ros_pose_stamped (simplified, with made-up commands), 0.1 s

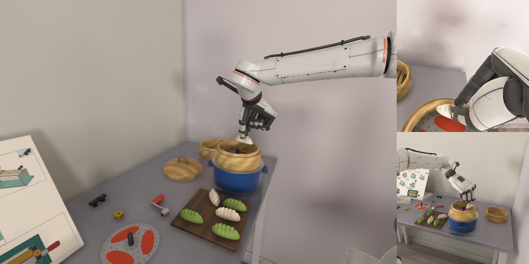R 573 -105 205, 30 -13 -94, -15 -98 9, 0, tips 21 51 177, 24 72 178, 9 62 97, -14 58 86, -30 57 78. Base. Camera 228 555 428, 65 -70 -29, -73 -68 0
pose: {position: {x: 0.5728, y: -0.1051, z: 0.2052}, orientation: {x: 0.984, y: -0.068, z: 0.157, w: 0.055}}
gripper: {position: 0.0000}
thumb: {thumb_x: 0.0214, thumb_y: 0.0506, thumb_z: 0.1772}
index: {index_x: 0.0237, index_y: 0.0721, index_z: 0.1779}
middle: {middle_x: 0.0091, middle_y: 0.0620, middle_z: 0.0975}
ring: {ring_x: -0.0141, ring_y: 0.0579, ring_z: 0.0862}
little: {little_x: -0.0301, little_y: 0.0568, little_z: 0.0783}
base: {forward: 0.0000, left: 0.0000, turn_left: 0.000}

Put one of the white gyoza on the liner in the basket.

pose: {position: {x: 0.5708, y: -0.1035, z: 0.1885}, orientation: {x: 0.983, y: -0.066, z: 0.158, w: 0.064}}
thumb: {thumb_x: 0.0216, thumb_y: 0.0571, thumb_z: 0.1755}
index: {index_x: 0.0235, index_y: 0.0715, index_z: 0.1775}
middle: {middle_x: 0.0091, middle_y: 0.0619, middle_z: 0.0979}
ring: {ring_x: -0.0143, ring_y: 0.0582, ring_z: 0.0857}
little: {little_x: -0.0301, little_y: 0.0570, little_z: 0.0791}
base: {forward: 0.0001, left: 0.0000, turn_left: 0.000}
